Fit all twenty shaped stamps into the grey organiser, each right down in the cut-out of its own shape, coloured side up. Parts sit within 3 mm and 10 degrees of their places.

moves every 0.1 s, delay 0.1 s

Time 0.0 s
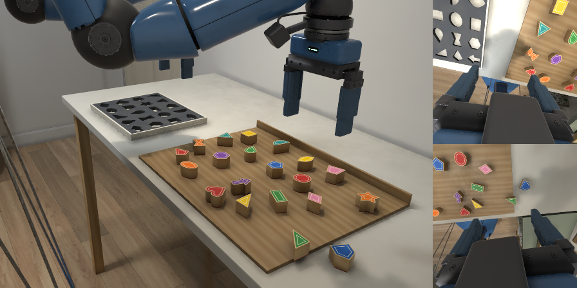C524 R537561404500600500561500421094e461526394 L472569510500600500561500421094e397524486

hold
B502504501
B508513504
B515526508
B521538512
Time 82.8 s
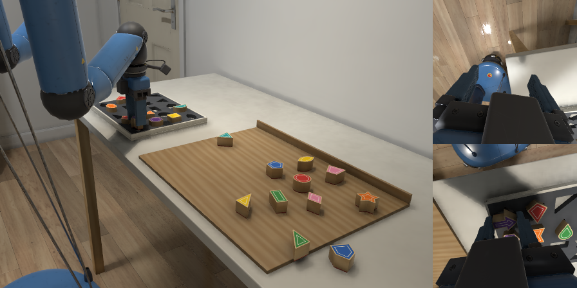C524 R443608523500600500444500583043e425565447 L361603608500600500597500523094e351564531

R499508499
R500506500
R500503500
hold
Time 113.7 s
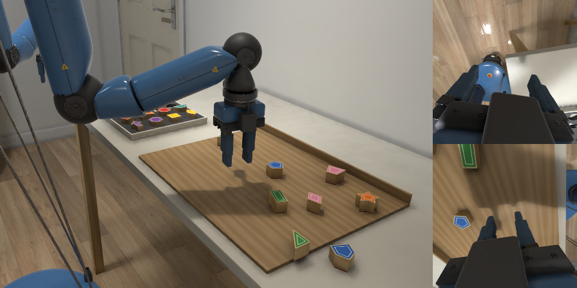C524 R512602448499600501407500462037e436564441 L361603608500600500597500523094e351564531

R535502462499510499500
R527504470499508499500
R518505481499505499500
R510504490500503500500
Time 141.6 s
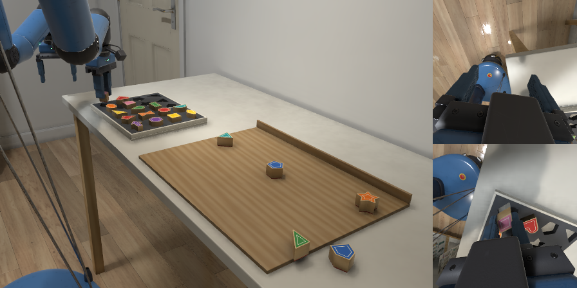C524 R408606572500600500536500593026e418548493 L361603608500600500597500523094e351564531

R500509500
R500508500
R500508499
R500506500
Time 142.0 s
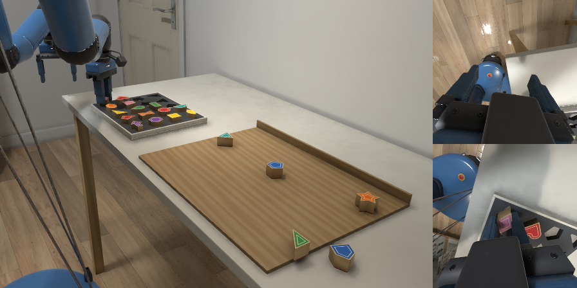C524 R408610572500600500536500593026e418548493 L361603608500600500597500523094e351564531

R500503500
hold
hold
hold
R500500500500499500506
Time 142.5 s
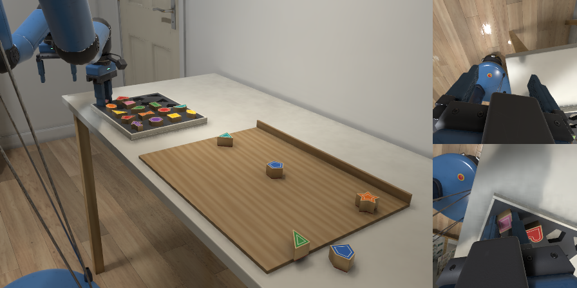C524 R408612572500600500536500593026e418548493 L361603608500600500597500523094e351564531

hold
hold
hold
hold
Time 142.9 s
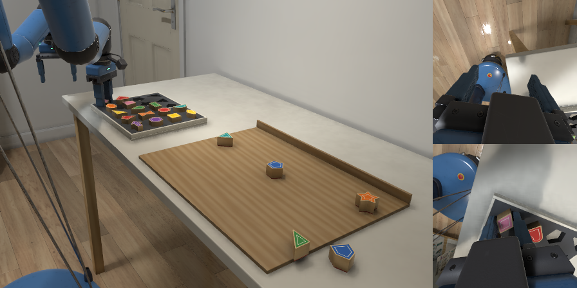C524 R408612572500600500535500594032e418548493 L361603608500600500597500523094e351564531

hold
R500490499
R500481499
R503480496500501500500
R507483491500502500516
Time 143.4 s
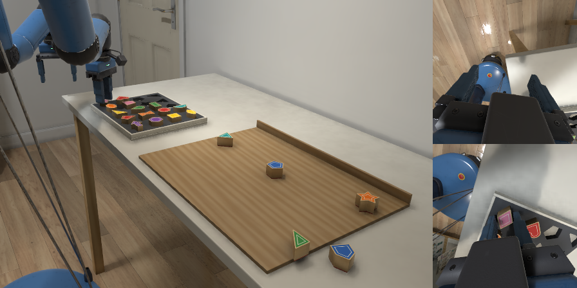C524 R408608572500600500535500594032e418549492 L361603608500600500597500523094e351564531

R515487481500503500500
R524492470500505500500
R533497457499507500500
R539500449499509500500
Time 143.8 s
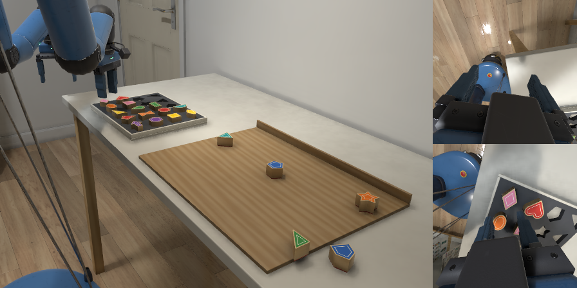C524 R415602564500600501540500592048e421554484 L361604608500600500597500523094e351564531

R542501446500509500500
R543501445500509499500
R543501445499509499500
R542500445499509500500
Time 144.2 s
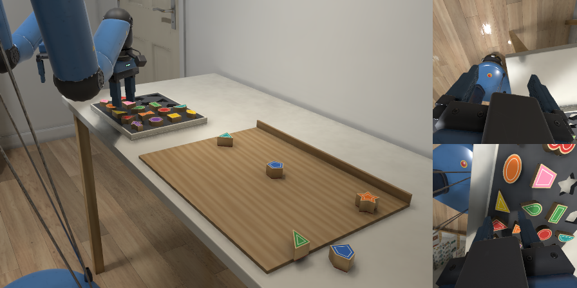C524 R433602541500600501552499586048e426562463 L361603608500600500597500523094e351564531

R542500446499509500500
R543501446499509499500
R543501445499510499500
R543501445499510499500
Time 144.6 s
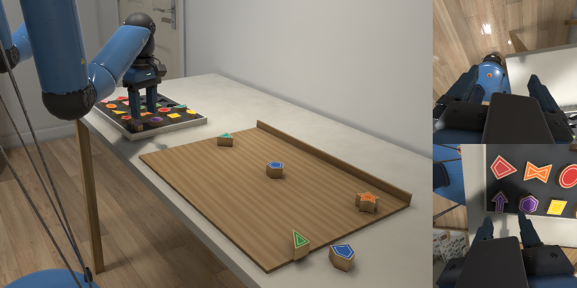C524 R451602517500600501563500578048e425565445 L361603608500600500597500523094e351564531

R543501445499509499500
R543500445499509499500
R542500446499509499500
R543501445499509500500
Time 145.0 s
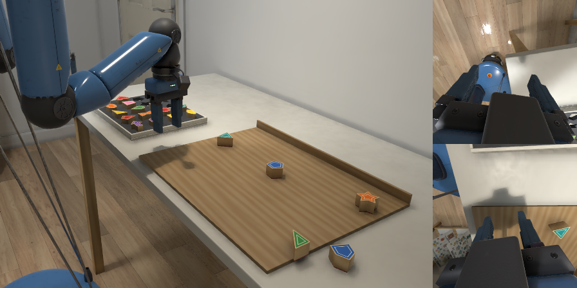C524 R470602493500600501573500568048e419565435 L361603608500600500597500523094e351564531

R543501445499509500500
R543501445499510499500
R543500445499510499500
R544500445499509499500
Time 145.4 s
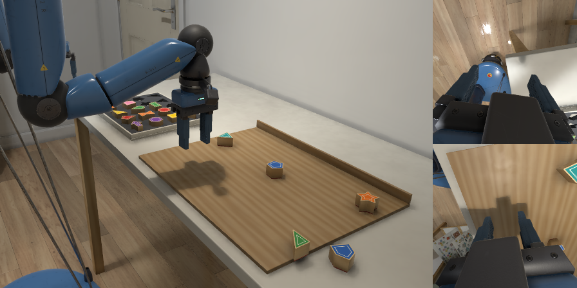C524 R488602470499600501582500557048e418565438 L361603608500600500597500523094e351564531

R544500445499509499500
R543500445498509499500
R543500445498509499500
R544500444499509500500
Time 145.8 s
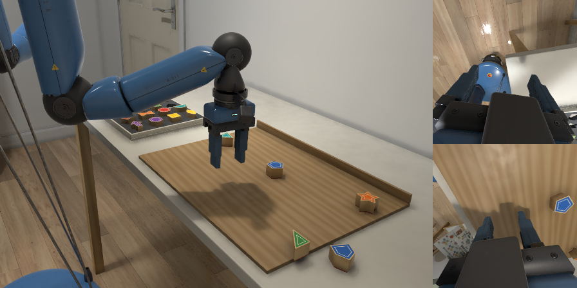C524 R507602446500600501589500545048e430565441 L361603608500600500597500523094e351564531

R544500444499509500500
R543500445499509499500
R543500445499510499500
R543499445499510500500
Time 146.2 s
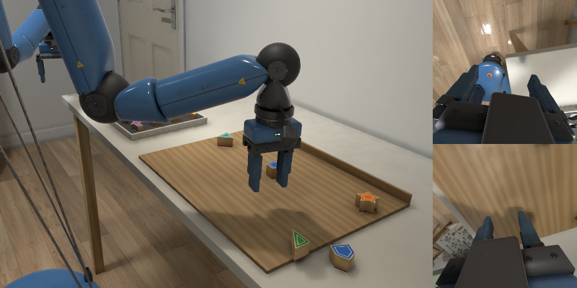C524 R525602422500600501594500533048e449561436 L361603608500600500597500523094e351564531

R542499447499509500500
R539500451499508499500
R532502459499507499500
R524503468499505499500
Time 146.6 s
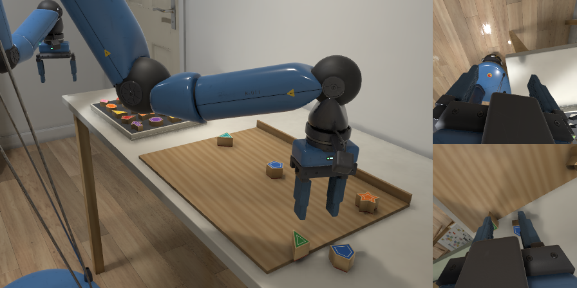C524 R543602400499600500598501519048e468552425 L361603608500600500597500523094e351564531

R515504480499503499500
R509505489
R504503495500501499500
hold
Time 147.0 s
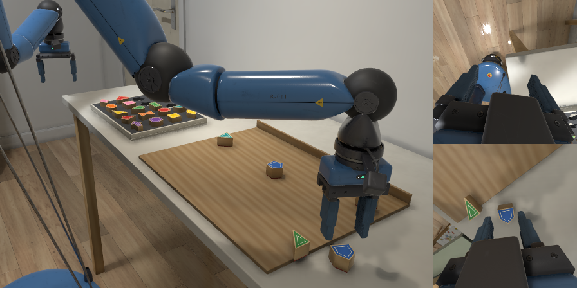C524 R551604390500600500599500514048e476545419 L361603608500600500597500523094e351564531

hold
hold
R500507500
R501515500
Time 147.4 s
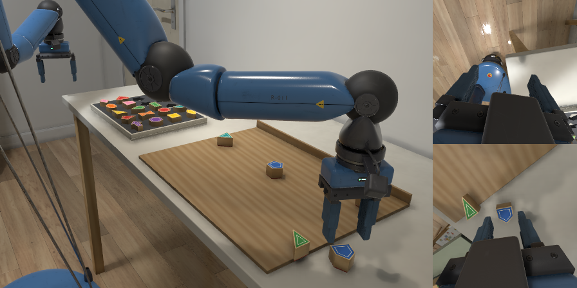C524 R551605389501600500599499514048e476545419 L361603608500600500597500523094e351564531

R501518500
R500517500500500500491
R500513500
R500508500
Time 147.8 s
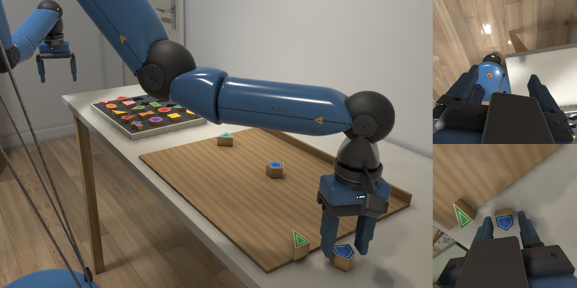C524 R551612390500600500599500514048e477545419 L361603608500600500597500523094e351564531

hold
hold
R500500500500500500492
hold
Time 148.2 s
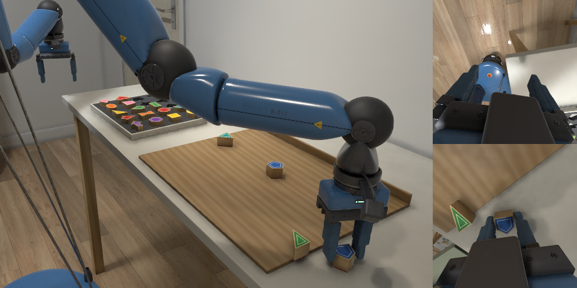C524 R551614390500600500599500514033e477544419 L361603608500600500597500523094e351564531

hold
hold
R500489500
R499478501
R498472504500502500500
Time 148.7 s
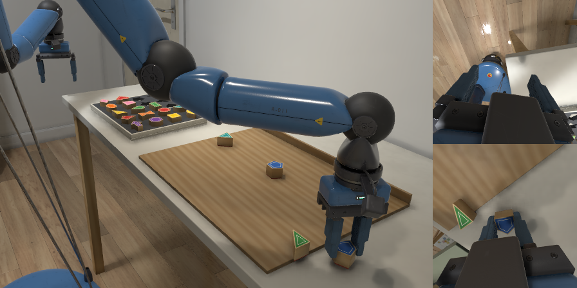C524 R551610390500600500599500514033e477545419 L361603608500600500597500523094e351564531

R495471510500504500500
R489479522500509500500
R483490535500515501500
R477498548500520501500
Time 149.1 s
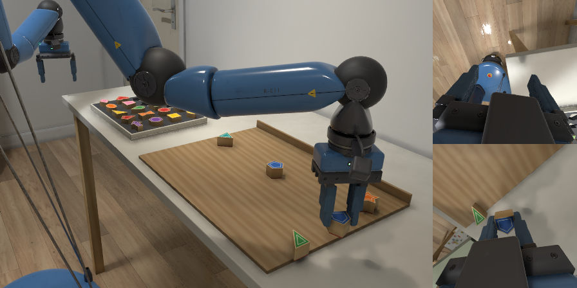C524 R548600397501600500600499503033e473548422 L361603608500600500597500523094e351564531

R472500558500524500500
R469501563500526500500
R469500563501526501500
R469500563501526501500
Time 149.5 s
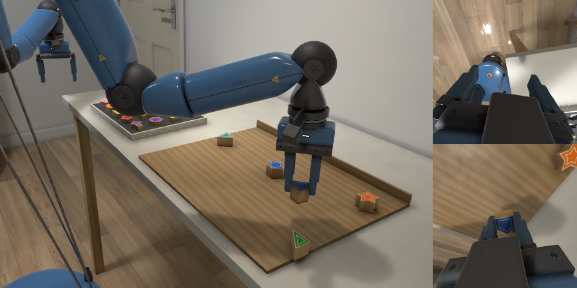C524 R536600422501600499595499468033e460557433 L361603608500600500597500523094e351564531

R470501562501526501500
R470502563501526500500
R470501563501526500500
R470500563501527501500
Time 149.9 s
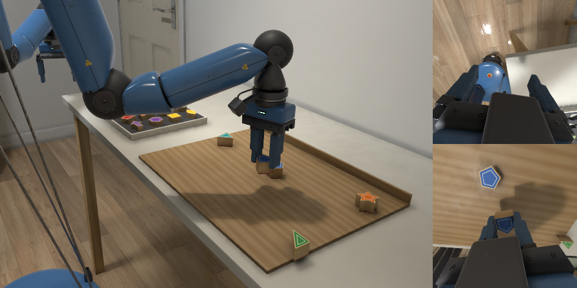C524 R522600449501600499575499434033e447562442 L361603608500600500597500523094e351564531

R470500563501527501500
R470501563501526500500
R469501563501526500500
R469500563501526501500
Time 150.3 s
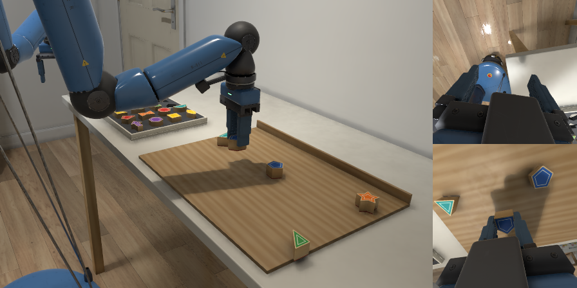C524 R509600477501600499543499410033e439564446 L361603608500600500597500523094e351564531

R470500563501526501500
R471500563501526500500
R470501564501526500500
R470501564501526501500
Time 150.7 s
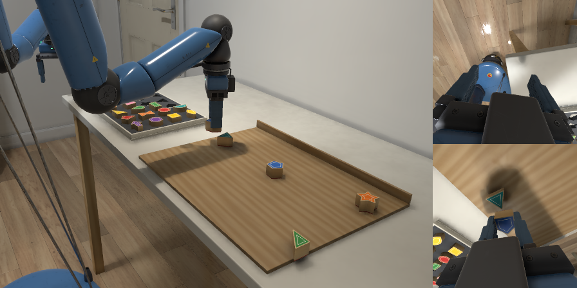C524 R496600504501600499505499400033e438563452 L361603608500600500597500523094e351564531

R470500563501527501500
R470500564501527500500
R469500564501526500500
R469500563501526500500
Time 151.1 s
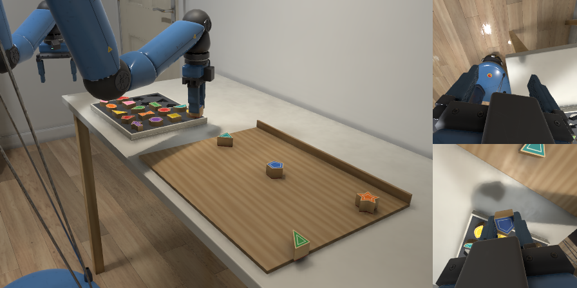C524 R483600532500600499466499406033e440560465 L361603608500600500597500523094e351564531

R470499563501526500500
R472499561501525501500
R473500556501523501500
R478502546501519500500
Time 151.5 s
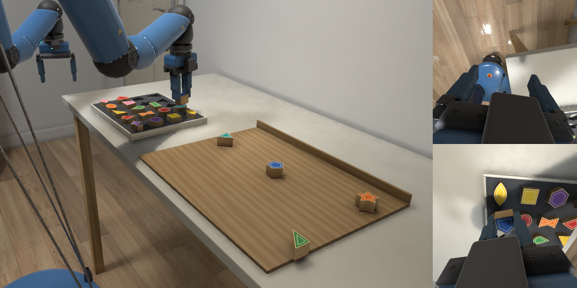C524 R470600558500600499433499426033e441553482 L361603608500600500597500523094e351564531

R483504535501514500500
R489506523501510500500
R493506514501506500500
R497504507501503500500
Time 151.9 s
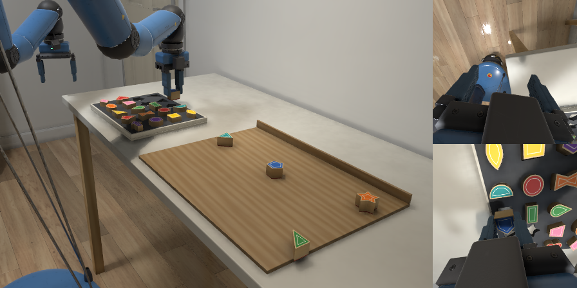C524 R464602571500600499420500440033e440545495 L361603608500600500597500523094e351564531

R499502503
R499501501
hold
hold
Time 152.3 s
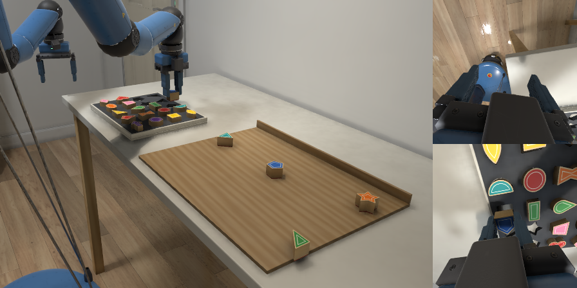C524 R463603573500600500419500441033e440544496 L361603608500600500597500523094e351564531

hold
R500506499500501500500
R500511499
R500512499500501500500
R499510500
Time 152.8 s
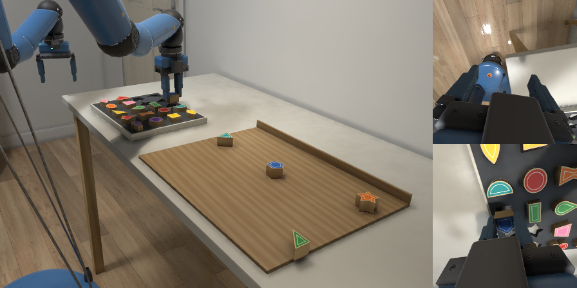C524 R463606573500600500418500442033e440544496 L361603608500600500597500523094e351564531

R499509500
R500508500
R500507500
R500505500
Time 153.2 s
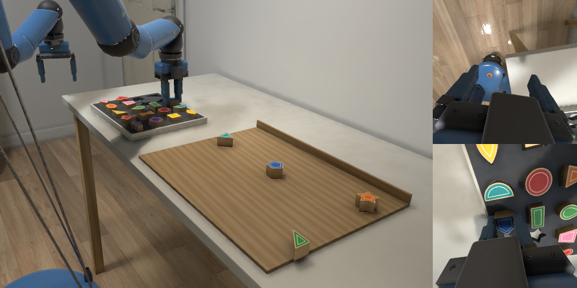C524 R463610573500600500418500443033e440544496 L361603608500600500597500523094e351564531

R500503500
hold
hold
R500500500500500500506
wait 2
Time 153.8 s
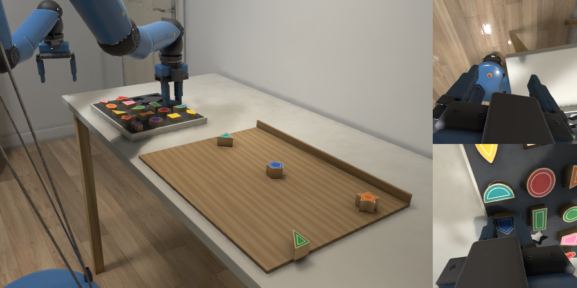C524 R463612573500600500418500443033e440544497 L361603608500600500597500523094e351564531

hold
hold
hold
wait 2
R500491499
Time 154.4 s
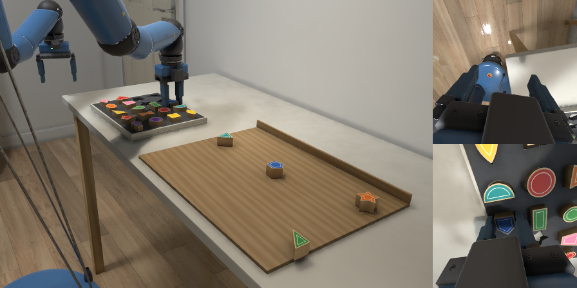C524 R463612573500600500418500443039e440544497 L361603608500600500597500523094e351564531

R500482499
R500480500
R500483500
R500490500
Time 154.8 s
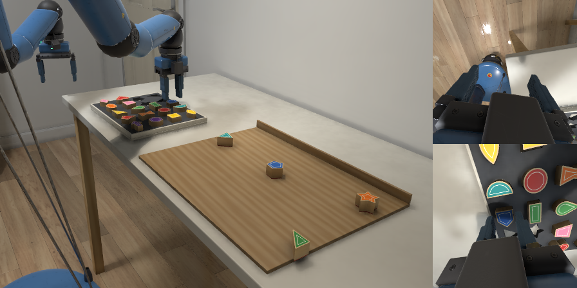C524 R463605573500600500418500443039e440544496 L361603608500600500597500523094e351564531

hold
hold
hold
B505502500
B513506500
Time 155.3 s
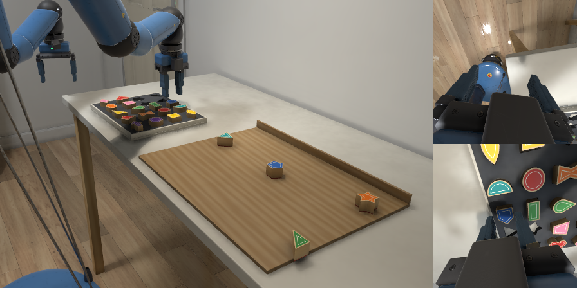C524 R463603573500600500418500443039e440544496 L361603608500600500597500523094e351564531

B521509501
B525510501
B526510500
B522509500
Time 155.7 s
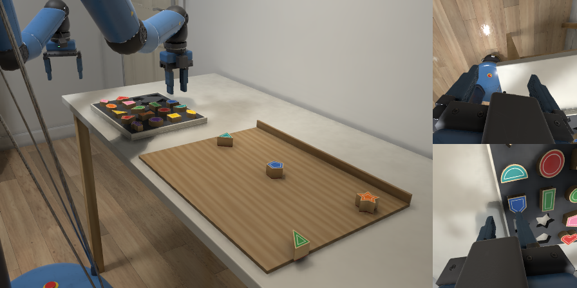C524 R467603582500600500418500442039e444544504 L365604618500600500597500523094e355564539

B515506500
hold
hold
hold
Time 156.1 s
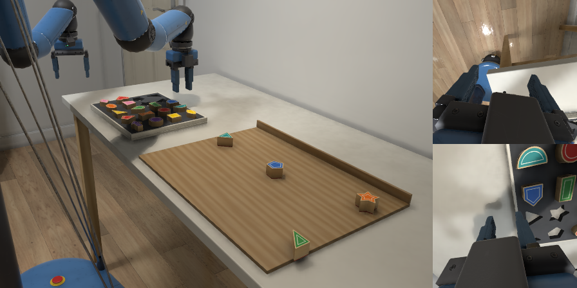C524 R470604588500600500418500443039e447544511 L367604623500600500597500523094e358564546

hold
hold
R501501502
hold
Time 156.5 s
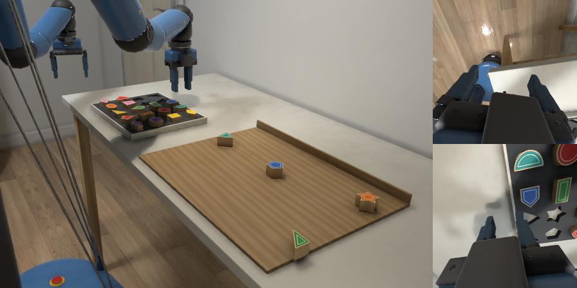C524 R469603587500600500418500443039e447544510 L367603623500600500597500523094e358564545

hold
hold
hold
R502499496500500500511
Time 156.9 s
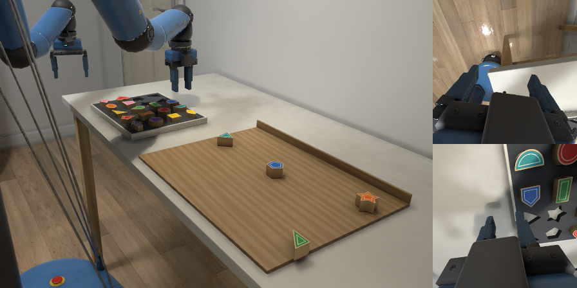C524 R469603587500600500418500443039e447544511 L367603622500600500597500523094e358564546

R504499490500501500500
R509499479500502500500
R514499466500503500500
R519499452500504500500
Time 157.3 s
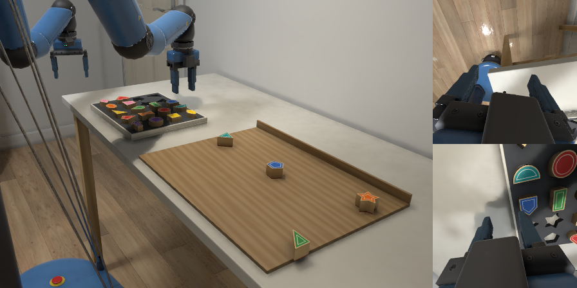C524 R472603580500600500417500444050e447547506 L367604623500600500597500523094e358564546

R523499443500505500500
R524499440499505500500
R524500440499505500500
R524500440499506500500
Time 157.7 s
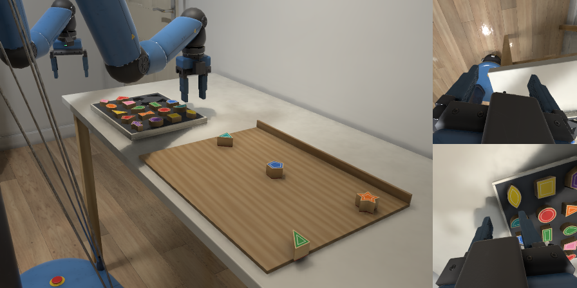C524 R482602556500600500413500450050e446557488 L367603622500600500597500523094e358564546

R524499439499506500500
R525499439499505500500
R525499440499505500500
R524499442499505500500
